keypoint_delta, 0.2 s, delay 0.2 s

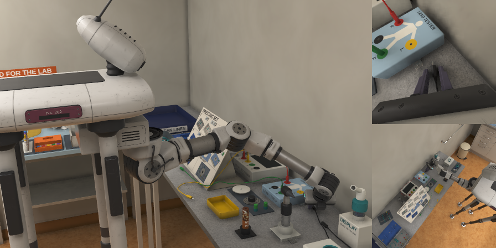R 481 820 1513, 2 74 67, 100 1 -5, 24. Base. Camera 836, -1 29 96, 100 3 0

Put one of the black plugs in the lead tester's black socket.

R500502502524500498476500501 B500500500
